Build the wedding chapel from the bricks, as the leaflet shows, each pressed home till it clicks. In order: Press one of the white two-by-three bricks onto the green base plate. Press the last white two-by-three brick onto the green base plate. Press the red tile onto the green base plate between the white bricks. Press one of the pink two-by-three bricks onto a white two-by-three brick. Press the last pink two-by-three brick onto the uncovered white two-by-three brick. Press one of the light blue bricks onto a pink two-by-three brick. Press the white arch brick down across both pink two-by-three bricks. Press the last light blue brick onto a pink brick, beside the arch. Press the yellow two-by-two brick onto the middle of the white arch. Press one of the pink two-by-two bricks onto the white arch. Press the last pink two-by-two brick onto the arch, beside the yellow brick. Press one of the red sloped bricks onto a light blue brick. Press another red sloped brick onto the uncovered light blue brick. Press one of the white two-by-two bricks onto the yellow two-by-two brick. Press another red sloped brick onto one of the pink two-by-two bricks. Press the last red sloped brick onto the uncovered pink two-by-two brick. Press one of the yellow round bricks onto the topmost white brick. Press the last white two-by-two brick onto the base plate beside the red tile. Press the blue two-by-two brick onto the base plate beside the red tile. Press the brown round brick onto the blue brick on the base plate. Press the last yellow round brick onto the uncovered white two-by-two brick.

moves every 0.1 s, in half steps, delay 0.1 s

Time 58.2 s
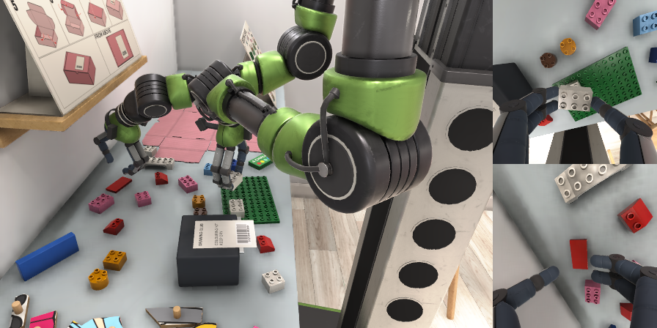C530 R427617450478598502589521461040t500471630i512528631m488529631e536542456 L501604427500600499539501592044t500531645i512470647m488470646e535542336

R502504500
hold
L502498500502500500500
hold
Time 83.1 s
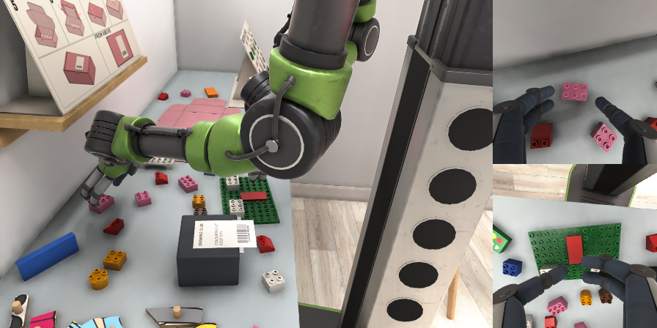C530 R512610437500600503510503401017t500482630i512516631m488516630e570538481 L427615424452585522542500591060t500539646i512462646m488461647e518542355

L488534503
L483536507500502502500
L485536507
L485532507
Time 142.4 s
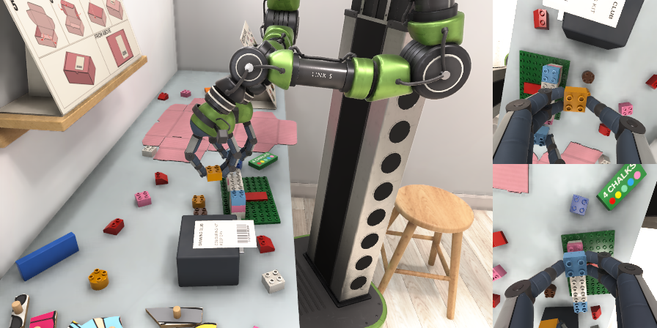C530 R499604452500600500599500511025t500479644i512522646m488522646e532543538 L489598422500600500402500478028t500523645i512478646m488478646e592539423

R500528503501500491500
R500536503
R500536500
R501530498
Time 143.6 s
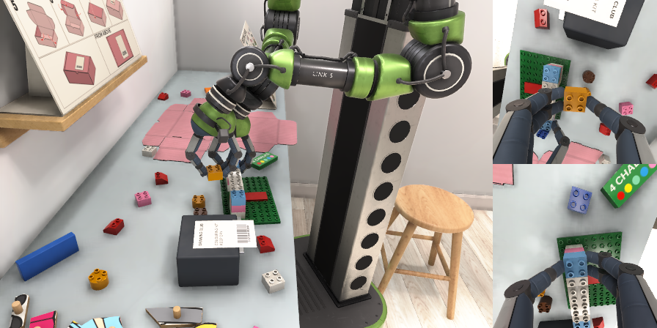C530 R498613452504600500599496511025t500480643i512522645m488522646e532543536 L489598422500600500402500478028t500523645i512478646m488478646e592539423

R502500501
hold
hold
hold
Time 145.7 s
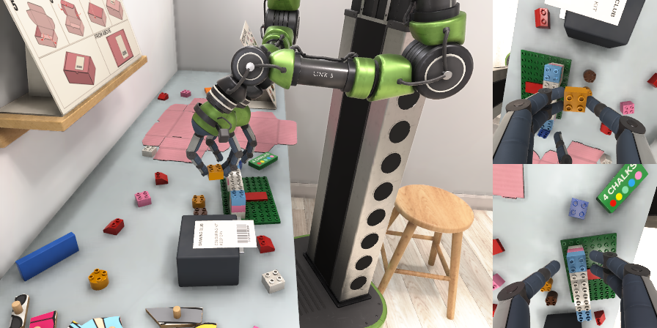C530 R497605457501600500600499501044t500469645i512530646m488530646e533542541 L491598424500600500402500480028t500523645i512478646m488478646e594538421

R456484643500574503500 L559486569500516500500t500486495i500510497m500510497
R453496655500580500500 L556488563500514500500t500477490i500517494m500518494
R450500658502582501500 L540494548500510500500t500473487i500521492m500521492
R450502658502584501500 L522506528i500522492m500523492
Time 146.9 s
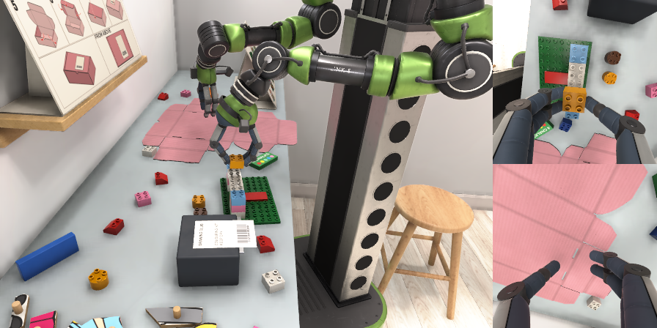C530 R474603527500600499531499405044t500469645i512530646m488530646e560538539 L501599436500600500401500488025t500520644i512478646m488478646e600536413

R454504646502568501500
R451506654502560501500
R450506658502550501500
R451506661503540500500
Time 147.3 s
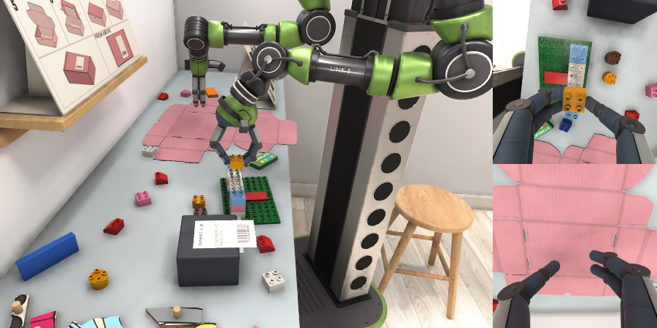C530 R467604550500600499497499400044t500469645i512530646m488530646e552541527 L501599436500600500401500488025t500520644i512478646m488478646e600536413

R451506664503532500500
R451508664503528500500
R451508664503526500500
R451506664503526500500
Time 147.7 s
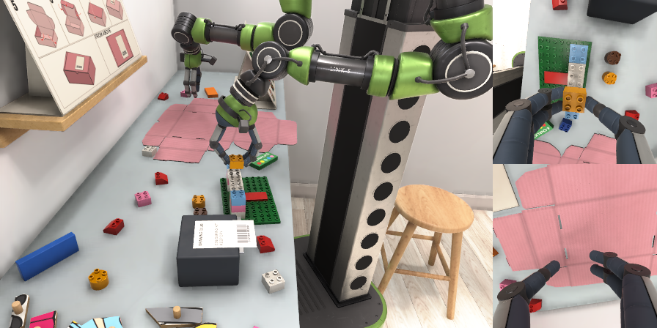C530 R459605576500600499480499402044t500469645i512530646m488530646e535543527 L500599436500600500401500488025t500520644i512478646m488478646e600536413

R450506662503526500500
R450506662502526501500
R451506661502526501500
R453504655502524501500
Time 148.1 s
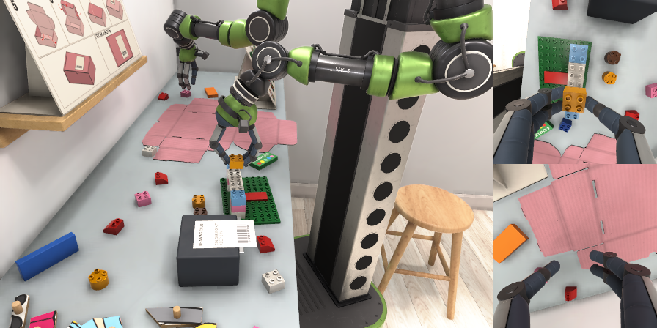C530 R451607601500600499465499406044t500469645i512530646m488530646e516542538 L500599436500600500401500488025t500520644i512478646m488478646e600536413

R462502634503520500500
R470500606503516500500
R481504572503512500500
R490510539
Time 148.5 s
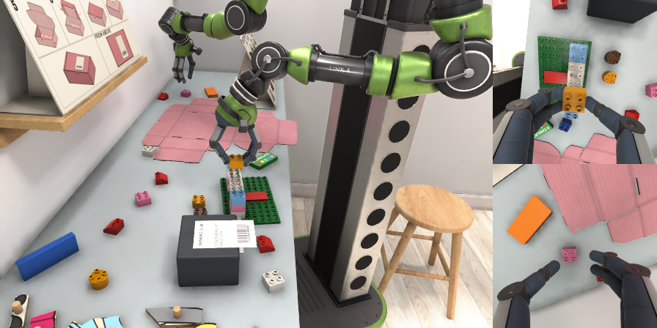C530 R445608620500600499456500410044t500469645i512530646m488530646e503536551 L500599436500600500401500488025t500520644i512478646m488478646e600536413

R497514515
R500514503 Lt500476490i500523491m500524490
R501512498
R501508498
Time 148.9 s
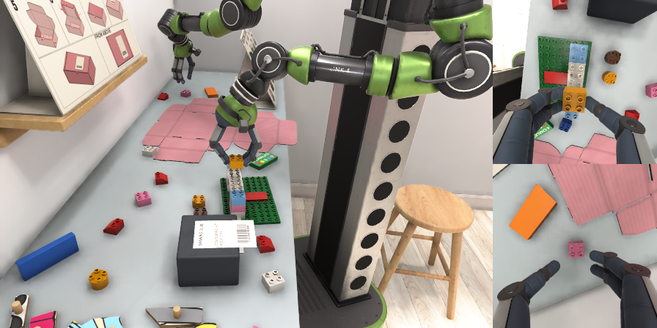C530 R445610622500600500455500411044t500469645i512530646m488530646e501535553 L500599436500600500401500488025t500521644i512478646m488479646e600536413

hold
hold
R503500500
hold
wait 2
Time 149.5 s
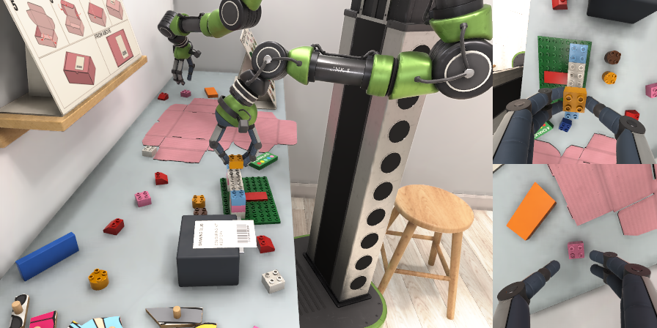C530 R445611622500600500455500411044t500469645i512530646m488530646e501535553 L500599436500600500401500488025t500521644i512478646m488479646e600536413

hold
hold
R501496498
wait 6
L502512497502502497500
L501524496502504494500
L501534496502504494500
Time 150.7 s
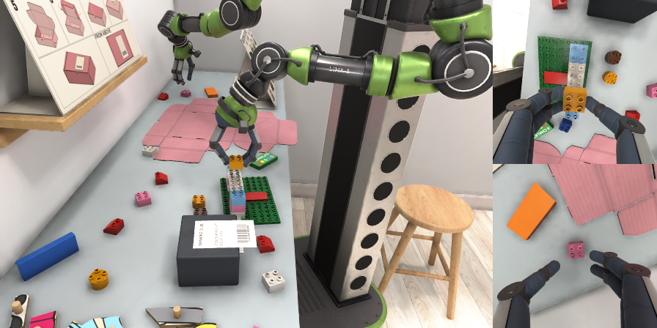C530 R445611622500600500455500411044t500469645i512530646m488530646e501535553 L500601436502600501401502489025t500521644i512478646m488479646e600536414

L501534496
L501530498
L501524498
L503520500
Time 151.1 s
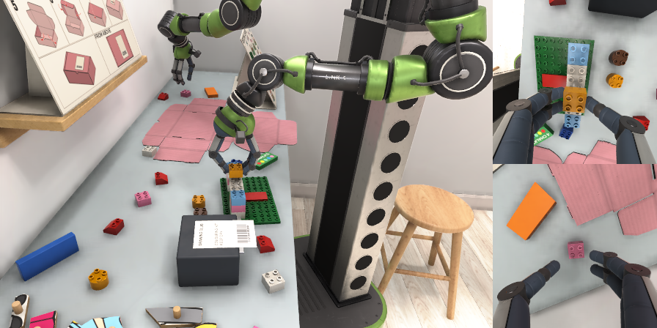C530 R444611622500600500455500411044t500469645i512530646m488530646e501535553 L500606436503600501401503490025t500521644i512478646m488479646e598536415

L503520500
L503522500
L503524500
L503528500
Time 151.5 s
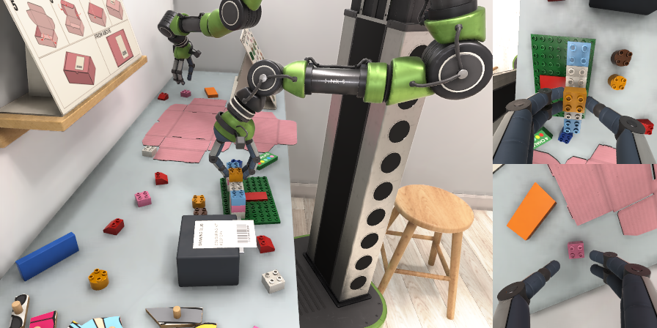C530 R445611622500600500455500411044t500469645i512530646m488530646e501535553 L500609436503600501401503490025t500521644i512478646m488479646e598537415

L503530500
R501498498 L503524500t500474488i500521493m500522492
L504514498
L504506498
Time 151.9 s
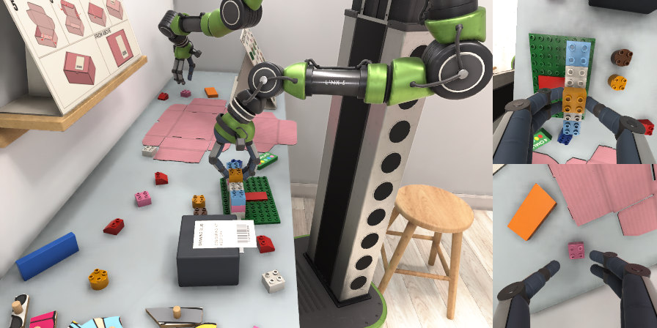C530 R445611622500600500455500411044t500469645i512530646m488530646e501535553 L500609436503600501400503491025t500520643i512478645m488478645e598537415

L504500498
hold
hold
hold
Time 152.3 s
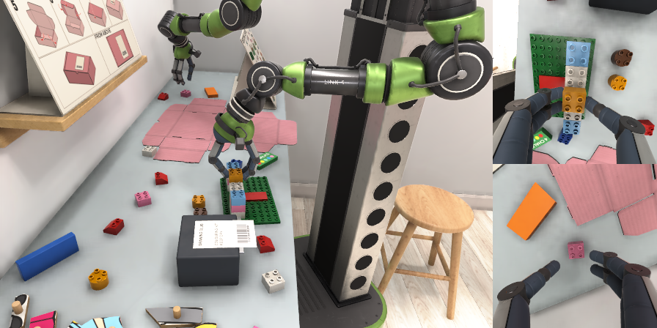C530 R445611622500600500455500411044t500469645i512530646m488530646e501535553 L500609436503600501401503490025t500520643i512478646m488478646e598537415

hold
R503516495 Lt500487495i500511497m500512497
R503534492 Lt500499500i500501500m500501500
R503550492 Lt500501500i500499500m500499500
R502554494 Lt500502500i500497500m500497500
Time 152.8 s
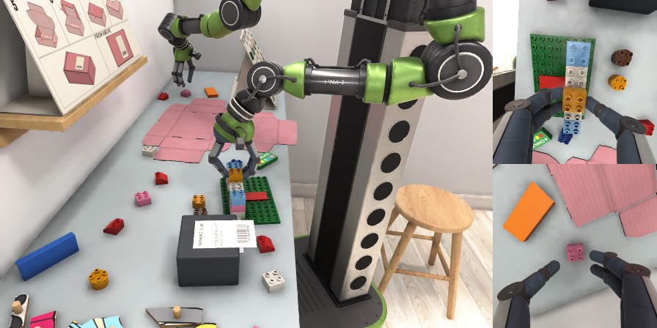C530 R445615622500600500455500411044t500469645i512530646m488530646e500535553 L500608436503600501401503490028t500522644i512476646m488477646e598537415

R502552497 Lt500503500i500496500m500496500
R501544498
R501530498 Lt500502500i500498500
Lt500502500
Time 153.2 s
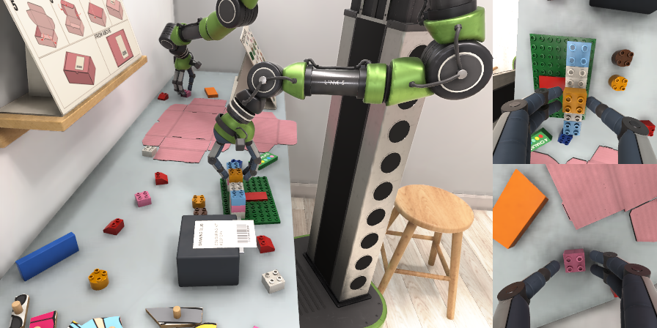C530 R445623621501600500455500411044t500469645i512530646m488530646e498533555 L500609436503600501401503490035t500525644i512473646m488473646e598537415

L503498500t500503501i500499500m500499500
Rt500504500i500496500m500496500 Lt500504501m500498500
hold
Rt500504500i500496500m500496500 Li500499501
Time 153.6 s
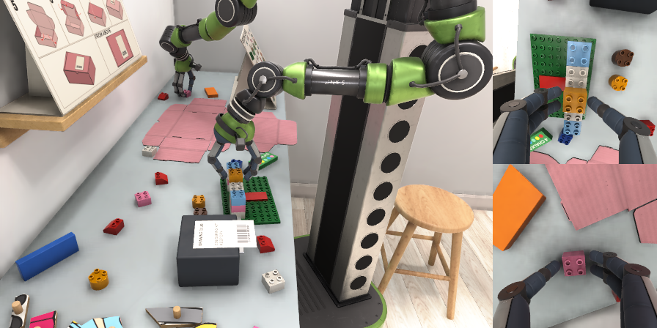C530 R445624621500600500455500411039t500472645i512527646m488528646e498533555 L500609436503600501401503490039t500528645i512472646m488472646e598537415

Rt500504500i500496500m500496500 Lt500502501
Rt500504500i500496500m500496500
Rt500501500i500499500m500499500
Rt500506498i500496499m500496499
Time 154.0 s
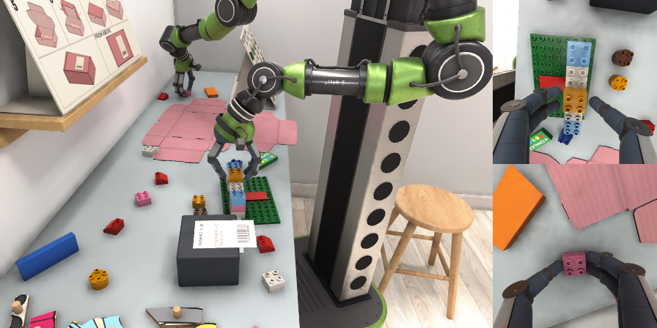C530 R445624621500600500455500411031t500476645i512524646m488524646e498533555 L500609436503600501401503490042t500530646i512471647m488471646e598537415

Rt500513496i500491498m500491498
Rt500517494i500487496m500487496 L501496498t500501500i500499500m500499501
Rt500514495 L501482498
Rt500513496m500488497 L498464499500500503500
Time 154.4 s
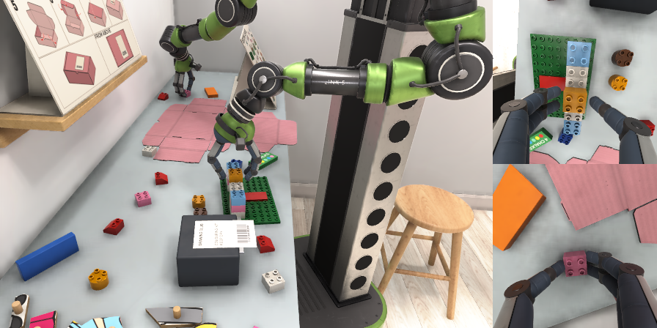C530 R445624621500600500455500411026t500479644i512522646m488523646e498533555 L500608436503600501401503490043t500531646i512471647m488470647e598537415

Rt500511496i500489497m500489497 L482444497499498504500
Rt500511497 L459434493498496506500
Rt500510497i500490497m500490497 L419452490498490506500
L387480487498484503500
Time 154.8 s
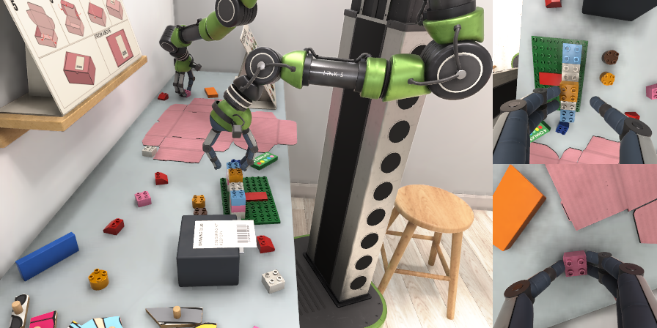C530 R445624621500600500455500411027t500479644i512522646m488522646e498533555 L495599435500600500401501488044t500531646i512470647m488470647e595538416

Rt500510497i500491498m500491498 L364506488499476502500
Rt500509497 L354520488500470500500
Rm500492498 L353526490500468500500
Rt500509498i500492498 L355528491500466500500
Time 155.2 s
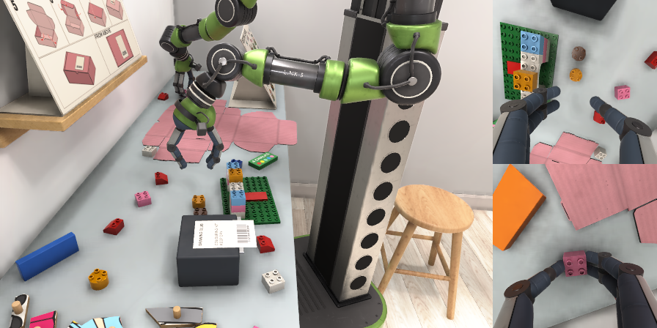C530 R445624621500600500455500411027t500478644i512522646m488522646e498533555 L472602433501600500403501474044t500531646i512470647m488470647e574543422

Rt500508498 L362528491499468502500
R504498498 L374524492499470502500
Rt500508498i500493498m500493498 L397520494499476502500
Rt500507498 L425514496500482503500
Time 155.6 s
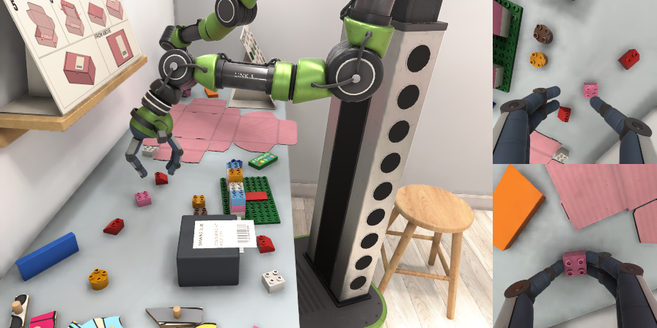C530 R445624621500600500455500411027t500478645i512522646m488522646e498533555 L451606432501600500409501458044t500531646i512470647m488470647e551542426

Ri500494498m500494498 L456516496500488503500
L481518496
L495518497
L500516500
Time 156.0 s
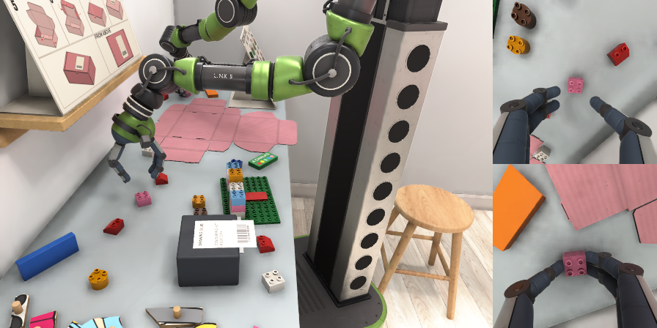C530 R445624621500600500455500411027t500478645i512522646m488522646e498533555 L445609432500600500412500453044t500531646i512470647m488470647e545541427

L502512501500500500500
hold
hold
hold
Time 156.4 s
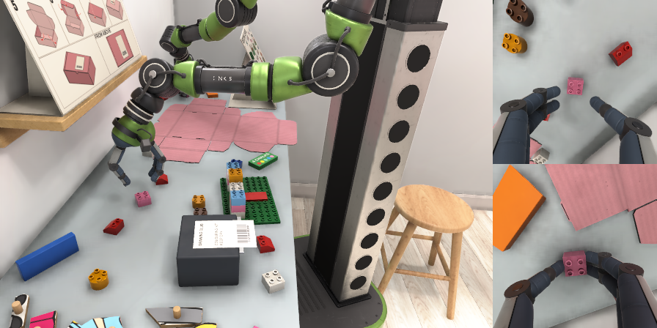C530 R445624621500600500455500411027t500478645i512522646m488522646e498533555 L445611432500600500412500453044t500531646i512470647m488470647e545541427

hold
R503480500 L504518498
R502458497 L504536498
R506432485499496502500 L504552498
R511418464499488502500 L504556498
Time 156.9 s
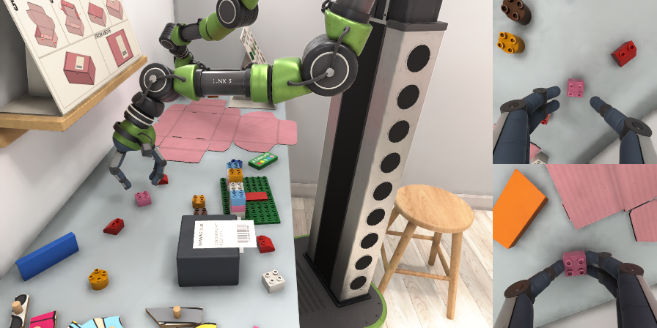C530 R445619621500600500455500411027t500478645i512522646m488522646e500535553 L445615432500600500412500453044t500531646i512470647m488470647e544541427

R520428423500476500500 L504554498
R527448385500464500500 L504548498t500495500i500505500m500505500
R535470356500456500500 L503532500m500506500
R539480344500452500500 Lt500495500i500506500m500506500
